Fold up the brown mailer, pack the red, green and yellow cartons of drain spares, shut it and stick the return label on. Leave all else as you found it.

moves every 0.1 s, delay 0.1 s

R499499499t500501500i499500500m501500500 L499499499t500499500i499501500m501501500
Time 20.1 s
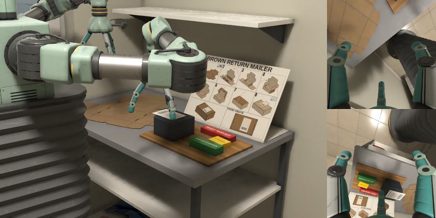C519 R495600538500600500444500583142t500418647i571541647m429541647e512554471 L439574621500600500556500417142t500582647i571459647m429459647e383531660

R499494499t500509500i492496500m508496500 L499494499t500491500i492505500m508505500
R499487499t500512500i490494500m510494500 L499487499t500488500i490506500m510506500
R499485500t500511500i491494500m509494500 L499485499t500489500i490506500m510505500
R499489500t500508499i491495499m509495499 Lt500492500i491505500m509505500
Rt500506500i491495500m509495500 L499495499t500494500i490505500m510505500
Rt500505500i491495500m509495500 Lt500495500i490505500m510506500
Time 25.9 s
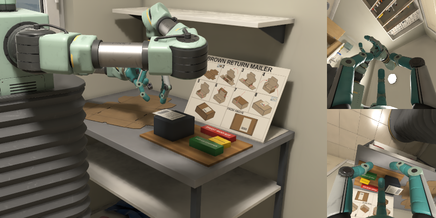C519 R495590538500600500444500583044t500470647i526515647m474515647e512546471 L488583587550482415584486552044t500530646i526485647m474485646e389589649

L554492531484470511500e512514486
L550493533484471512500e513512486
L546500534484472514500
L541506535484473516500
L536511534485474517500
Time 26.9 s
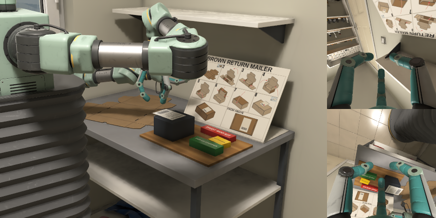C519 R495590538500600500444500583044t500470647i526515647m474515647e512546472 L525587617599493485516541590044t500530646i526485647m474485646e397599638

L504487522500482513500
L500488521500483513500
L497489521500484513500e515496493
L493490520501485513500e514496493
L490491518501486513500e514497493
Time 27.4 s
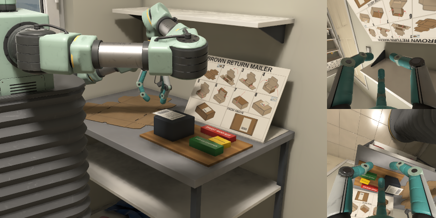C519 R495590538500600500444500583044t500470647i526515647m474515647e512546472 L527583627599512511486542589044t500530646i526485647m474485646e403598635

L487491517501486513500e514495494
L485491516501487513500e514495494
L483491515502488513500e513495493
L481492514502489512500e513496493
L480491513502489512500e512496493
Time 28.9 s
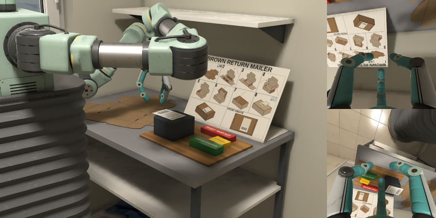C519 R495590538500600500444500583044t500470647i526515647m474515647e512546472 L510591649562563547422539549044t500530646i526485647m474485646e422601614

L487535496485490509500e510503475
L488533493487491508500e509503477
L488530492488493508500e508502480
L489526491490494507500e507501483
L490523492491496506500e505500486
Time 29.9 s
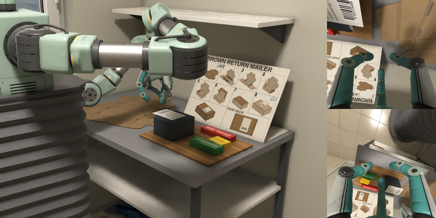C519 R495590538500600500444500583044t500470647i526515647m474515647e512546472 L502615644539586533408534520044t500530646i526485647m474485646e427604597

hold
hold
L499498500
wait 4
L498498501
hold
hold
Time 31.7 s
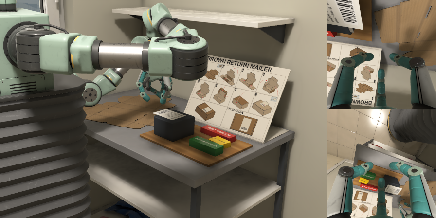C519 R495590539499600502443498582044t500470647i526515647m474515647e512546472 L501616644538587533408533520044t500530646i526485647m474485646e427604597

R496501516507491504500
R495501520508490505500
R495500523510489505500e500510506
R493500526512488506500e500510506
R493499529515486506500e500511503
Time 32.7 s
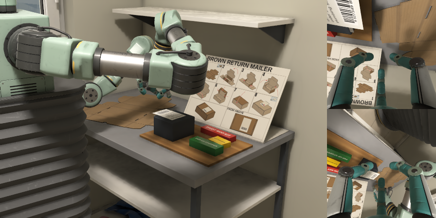C519 R490591560477592531423464552044t500470647i526515647m474515647e512556475 L502616644538587533408533520044t500530646i526485647m474485646e428604596

R497486542528488506500
R500483543530490506500e496525506
R504479544533492505500e495526506
R509476543534495504500e494526505
R515473541536499503500e493528505
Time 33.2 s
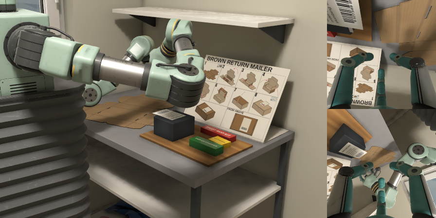C519 R489584579462571559421442518044t500470647i526515647m474515647e511565478 L501616644538587533408533520044t500530646i526485647m474485646e428604597

R522470538537503503500e491531505
R530469534537507502500e490531505
R537468529537511501500e489531504
R543468523536515501500e489529503
R547468516534518502500e489527503
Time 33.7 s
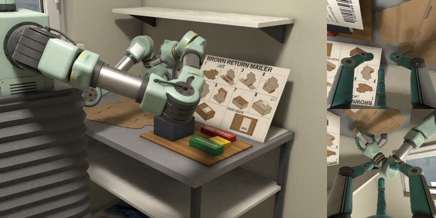C519 R500571596462530588423438488044t500470647i526515647m474515647e507577479 L502616644538587533408533520044t500530646i526485647m474485646e427604597

R550468509532521503500e490524503
R552469503529523504500e490521502
R553472497526525506500e491519502
R554476493523527507500e492517503
R554482490520529508500e492515504
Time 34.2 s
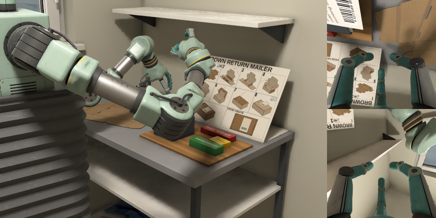C519 R522557600490486598421441483044t500470647i526515647m474515647e503586479 L501616644538587533408533520044t500530646i526485647m474485646e427604597

R552487489516530508500
R546491491511529508500
R536493495507528507500e497507513
R526494500503526506500e499503517
R517497504499524505500e500502520
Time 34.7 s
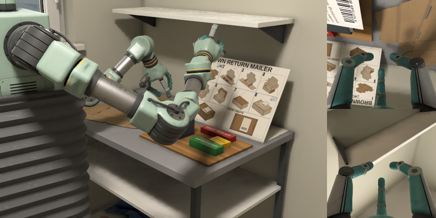C519 R545551596532466588425434502044t500470647i526515647m474515647e501590481 L501616644538587533408533520044t500530646i526485647m474485646e427604597

R510500507495522504500e501498522
R505505508492521504500e501497522
R500509509488519504500e501496523
R496513509485518505500
R491516509482516504500
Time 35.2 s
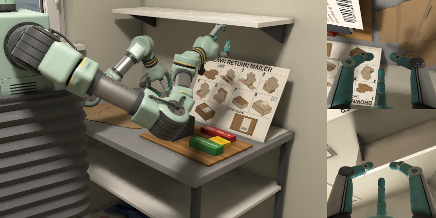C519 R551553598561474575434431530044t500470647i526515647m474515647e501590488 L501616644538587533408533520044t500530646i526485647m474485646e428604597

R488519508479514504500
R485521506477512503500
R482522505474510502500
R479522503473509501500
R477521502471507500500
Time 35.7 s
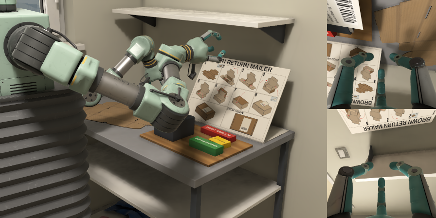C519 R547562601576499565446442561044t500470647i526515647m474515647e502587497 L501616644538587533408533520044t500530646i526485647m474485646e428604597

R476521500471505499500
R477519498470504499500e500491518
R480520495471503500500e501489517
R486521492472503504500e502488515
R494523489476504509500e502489513
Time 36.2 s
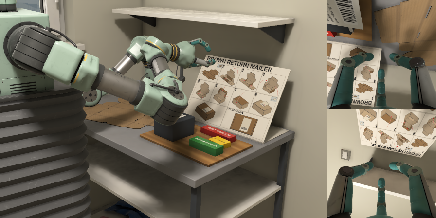C519 R538572600581523554451474583044t500470647i526515647m474515647e501585504 L501616644538587533408533520044t500530646i526485647m474485646e427604597

R504524487482506515500e502490510
R512525485489508519500e502491506
R516525484495510523500e503492503
R517524484499511524500e503492501
R515522484502512525500e504491500
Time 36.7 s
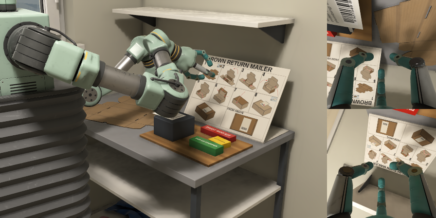C519 R540584595576552539462486592044t500470647i526515647m474515647e502581508 L501616644538587533408533520044t500530646i526485647m474485646e428604597

R512519485503512524500
R509516486504512522500
R507514488504511521500
R505512489503510519500
R503510490503508517500e503493500
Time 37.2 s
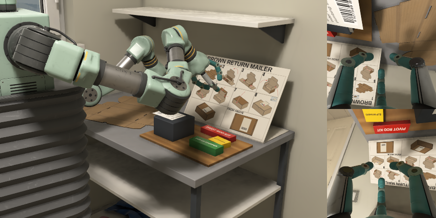C519 R545594588560574530485474595044t500470647i526515647m474515647e503579507 L501616644538587533408533520044t500530646i526485647m474485646e427604597

R501508492503507514500
R500505493503506512500
R499504494502506510500
R499502495502505509500
R499501497501503507500
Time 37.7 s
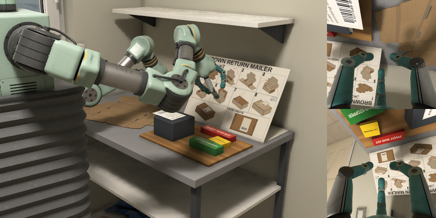C519 R546598585546584527502468595044t500470647i526515647m474515647e504577506 L501616644538587533408533520044t500530646i526485647m474485646e428604597

R499500498501502504500
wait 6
R498498500
hold
hold
B500501502
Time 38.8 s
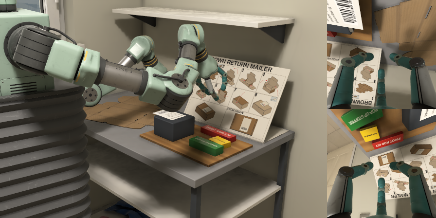C519 R546599584542587527507467594044t500470647i526515647m474515647e504576506 L501616644538587533408533520044t500530646i526485647m474485646e428604597

B500504511
B499509525
R497498502500500500500 B498516541
B498521555
R495497503 B498525565
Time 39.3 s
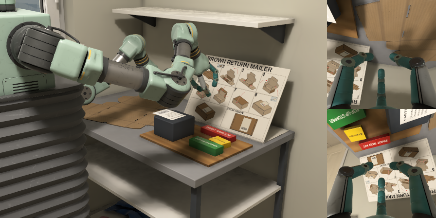C519 R538599601539587531498467594044t500470647i526515647m474515647e503576518 L488616657535587536406532512044t500530646i526485647m474485646e420604602

B497526570
B496527571
L500497497500500500500 B496526569
B497523562
B498518550
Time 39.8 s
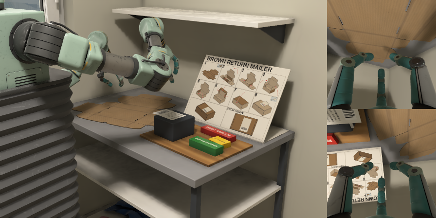C519 R503599648530587539475467591044t500470647i526515647m474515647e491576557 L440616689525587543406533488044t500530646i526485647m474485646e390604619

B499513536
B500508520
hold
hold
hold
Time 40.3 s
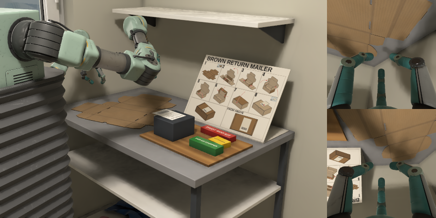C519 R488599663527587542467467589044t500470647i526515647m474515647e482576574 L422616698521587545408533480044t500530646i526485647m474485646e375604624

hold
hold
hold
R501506502 L500505504
R505516504 L502512509
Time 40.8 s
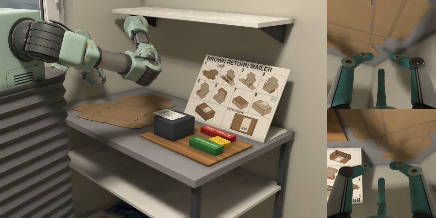C519 R488599662527587542467467588044t500470647i526515647m474515647e483576574 L422616698521587545408533480044t500530646i526485647m474485646e375604624

R510529508 L504519515
R513539512 L505523518
R515548515 L505525520
R517552516 L505526520
R518554516 L504527520
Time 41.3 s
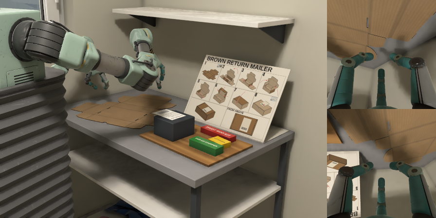C519 R493614667526587542467467589044t500470647i526515647m474515647e480581574 L425625705520587545408532479044t500530646i526485647m474485646e371603628

R518553516 L505526519
R516550514 L505526519
R514544512 L504525518
R510534508 L503522514
R506525505 L501519509
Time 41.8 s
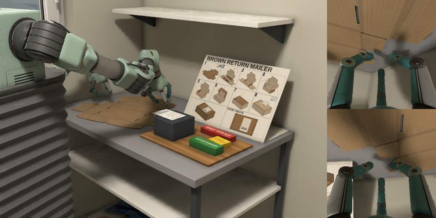C519 R501636674526587542467468589044t500470647i526515647m474515647e473585579 L427637713520587545408532479044t500530646i526485647m474485646e368599634

R503519502 L500516504
R500516500 L499514501
R499515499 L499513499
R499513498 L499513499
R499509498
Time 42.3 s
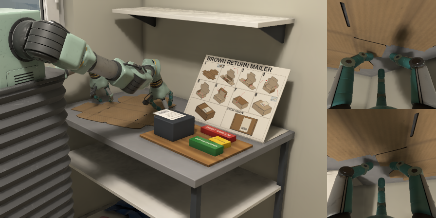C519 R502645675527587542467467589044t500470647i526515647m474515647e469586582 L428645715521587545408533480044t500530646i526485647m474485646e368598636

R498505498t500499500 L499505498
R498504499500500500500 Lt500503501
Rt500496501
Lt500504502
Rt500495502
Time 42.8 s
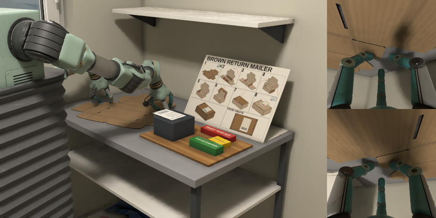C519 R502645675527587542466468588042t500472645i526515646m474515647e468586582 L428645715520587546408533480042t500528645i526485647m474485646e368598636

R495503498 L500503495t500505502
R491502496t500495502 L502502490500499499500t500505502
R487501494t500494502 L503502485t500506502
R484500491 L502501481499500499500
R483500487500501501500 L498500480499502499500t500506502
R480500481500503501500t500494502 L493500481499504499500t500507502
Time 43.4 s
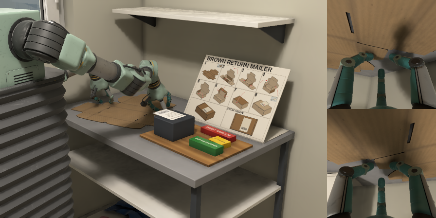C519 R499645674527586542466468588043t500471646i526515646m474515647e469588580 L429645712520586546408533479043t500528646i526485647m474485646e368601634

R478500475500505501500t500494502 L489501483499505500500
R475501471500507501500 L486501485500506500500t500506502
R474501470500507501500 L486502486500506500500
R474502469500507501500e503519478 L485502486500507500500
R474502469500507500500e502518479 L486502486499507500500
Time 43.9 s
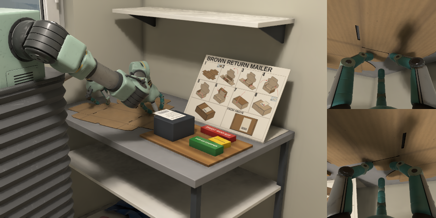C519 R491644665530586540472467590044t500469647i526515646m474515647e472596570 L425645706524586545407533486044t500530647i526485647m474485646e364608629

R475502469500508500500 L486502485499507500500
R475502468500508501500 L487502484499507500500
R475502468500508501500 L487502484499507500500
R476502467500508501500 L487502483499507500500t500505501
R476501468500508501500t500495501 L488502483499507500500
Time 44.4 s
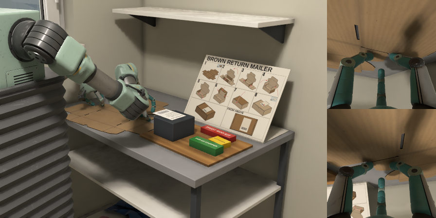C519 R481645652534586538482467593044t500470647i526515646m474515647e472604561 L420645700528586542406533496044t500530647i526485647m474485646e358614626

R476501468499507501500 L488502482499507500500
R476501468499507500500 L489502483500507500500
R475501468499507500500 L488502482500506500500t500505501
R475501468500507500500 L487502481499506500500
R476501469t500495501 L484502478499504500500
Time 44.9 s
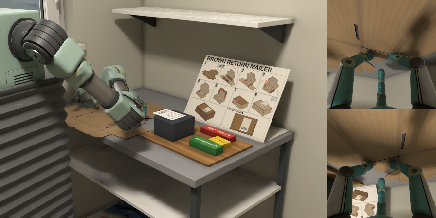C519 R472645639538586534491467594044t500470647i526515647m474515647e469612554 L416645693532586539406533505044t500530647i526485647m474485646e353619621

R476501470 L480502475499503500500t500505501
R479500474 L481501476
R485499481500501500500e494508490 L484500482
R493496489 L490496491
R501490495t500496501 L496491499
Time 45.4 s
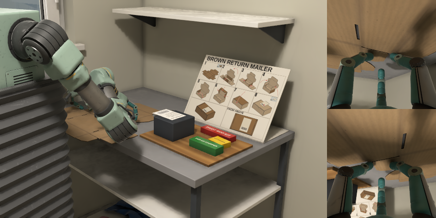C519 R463645628539586532495467594044t500469647i526515647m474515647e464618548 L410645684534586537406533509045t500531647i526485647m474485646e348624615

R504488498 L499489503
R504490500t500502499 L500490503t500498499
Rt500504499 Lt500496499
R500497499 Lt500496499
hold
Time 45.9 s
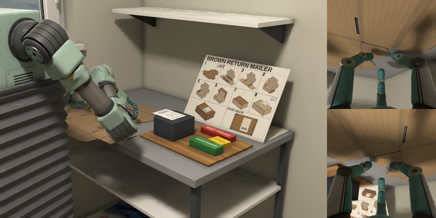C519 R464642627539586532495467594045t500467647i526515647m474515647e464618548 L409642685534587537406533509046t500533647i526485647m474485646e349624615

Rt500501500
Lt500499500
hold
L500499499
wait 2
R500497499 L500497499e498496504
R500491500e501490502 L500491499e498491504
R500482500e501482502 L500482500e498482504
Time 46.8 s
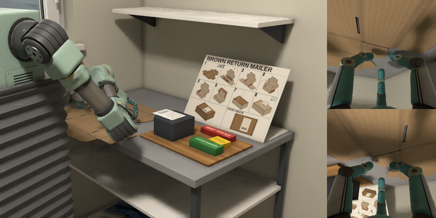C519 R464641627539586532495467594044t500469647i526515647m474515647e464618548 L409642685534587537406533509044t500530647i526485647m474485646e349624615

R499473500e500475503 L499473500e501475503
R499466499e499472504 L499466499e503471502
R499466499e499471503 L499466499e503471502
R499469499e500472502 L499469499e501471502
R499471499e501471502 L499472499e500472502
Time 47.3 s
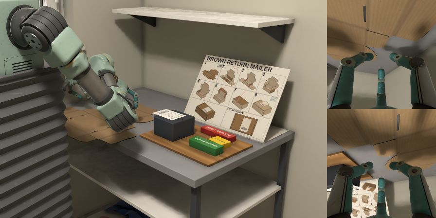C519 R464630627539586532495467594044t500469647i526515647m474515647e464609549 L409630685534587537406533509044t500530647i526485647m474485646e350615616

R499473499e501472501 L499473499e500472502
R499472499e501472501 L499472499e500472501
R499473499e501472501 L499473499e499472501
R499478499e502472499 L500478499e497473501
R499487499e502480499 L500487499e497482501
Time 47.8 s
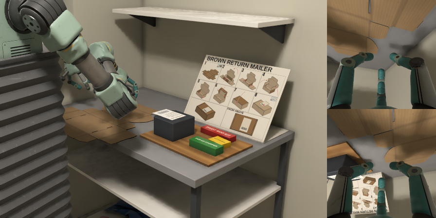C519 R464619627539586532495467594044t500469647i526515647m474515647e464598549 L409619685534587537406533509044t500530647i526485647m474485646e350603616

hold
hold
hold
hold
hold
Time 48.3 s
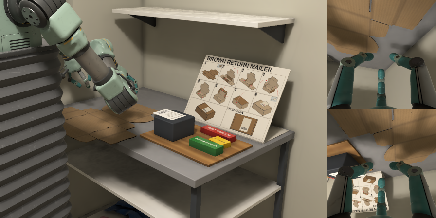C519 R464617627539586532495467594044t500469647i526515647m474515647e464593548 L409617685534587537406533509044t500530647i526485647m474485646e349599616

R499497499
R497499499499499501500 L499499499500502500500
R493501498498496502500 L499502499499505502500
R486506497495493503500 L499507500498510504500
R479510497493488504500 L499511501498516507500
R471515496490484505500 L499516501497521509500
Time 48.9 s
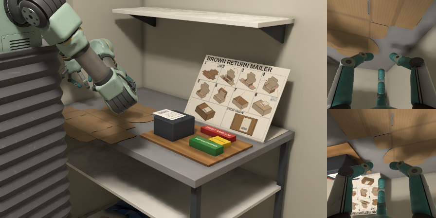C519 R461618627535588531491470595044t500469647i526515647m474515647e464593548 L409619685534588533406531515044t500530647i526485647m474485646e348598617

R464518495487480507500 L499520501496526511500
R458522494485476508500 L499523501495530513500
R453525494483473510500 L500525501494532514500
R451526494483471510500 L500524502494531513500
R453525494483472510500 L500521501495528512500
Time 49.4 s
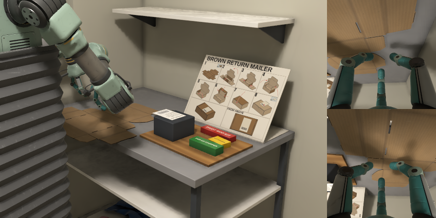C519 R445628624517596520463487592044t500469647i526515647m474515647e461594551 L409629685527595514415517550044t500530647i526485647m474485646e346593626

R457522495485475509500 L499517501496523509500
R463519495487479508500 L499512500497518507500
R470515496490484506500 L500508499498512505500
R478510496493488504500
R485506497495492503500 L500500498500503501500
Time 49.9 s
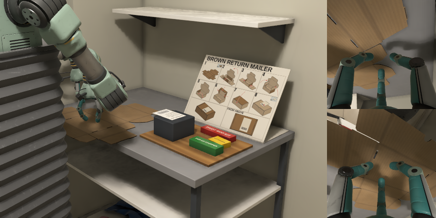C519 R428638622502600503436498577044t500469647i526515647m474515647e455594557 L409636686518598502432511572044t500530647i526485647m474485646e350587633

hold
R497500499
hold
hold
Lt500493500i508495500m491496500
Li514492502m485492502
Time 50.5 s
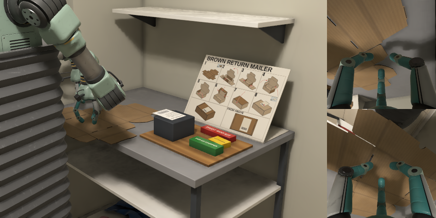C519 R425639622499600500432500573044t500469647i526515647m474515647e453594559 L409636685518598502433510573044t500530647i526485647m474485646e350586634

Lt500494500i514492502m485492502
Li515492501m485492501
Li515491500m485491500
Li515491499m485491499
Li515491498m485491498
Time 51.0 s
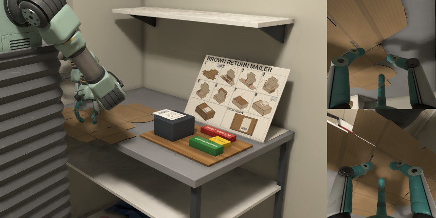C519 R425639622499600500432500573044t500469647i526515647m474515647e453594559 L409636685518598502433510573073t500523647i547473649m452473648e350586634

Li515491497m485491497
Li515491496m485491496
Li515492495m485492495
Li515492494m486492494
Li514492493m486492493
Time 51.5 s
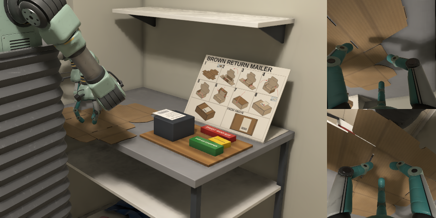C519 R425639622499600500432500573044t500469647i526515647m474515647e453594559 L409636685518598502433510573106t500523647i569460644m430460644e350586634

Li512493494m489493494
Li509494495m491495495
Li507496497m494496497
Li506497497m495497498
Lt500499500i505497497m496497498
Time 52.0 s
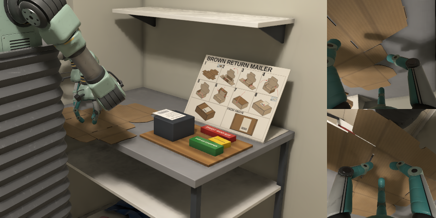C519 R425639622499600500432500573044t500469647i526515647m474515647e453594559 L409636685518598502433510573130t500523647i585451636m415451636e350586634

Lt500498498i505497496m495497497
Lt500497498i505497496m495497496
Lt500497498i504497497m495497496
Li503498498m495498497
Lt500498499i503498498
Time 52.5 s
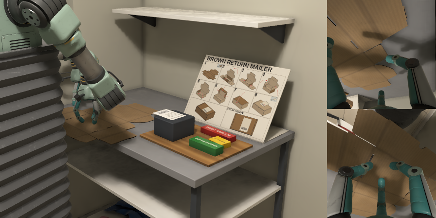C519 R425639622499600500432500573044t500469647i526515647m474515647e453594559 L409636685518598502433510573139t500520645i592447631m408447632e350586634

Lm498499499
R499503499 L499501498t500499499
R499509499 L499507499
R498515498501500499500 L499513499
R498516498502500498500 L499516500
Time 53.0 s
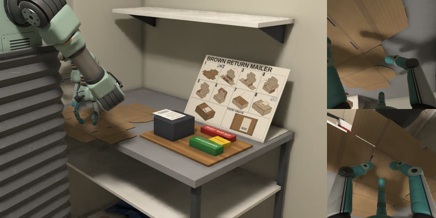C519 R425641622499600500432500573044t500469647i526515647m474515647e453594559 L409638685517598502433510573142t500518643i595445630m405445630e350586633

R497514497504500496500 L499516499
R497511497507500493500e490509489 L499514499
R497507497508500491500e491509489 L500512498
R497504497507500493500e493507491 L501509497
R499502498504500495500 L503506494
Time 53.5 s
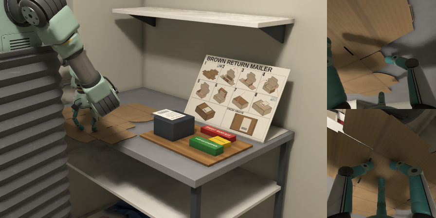C519 R424646622507599508432500573044t500469647i526514646m474515647e449598554 L409645686518598502433511573142t500518643i595445630m405445630e350586633

L506503491
Ri501501501 L509498489
L510494489t500497497
Rt500501500 L509490489
Ri502502501 L508488490t500493496
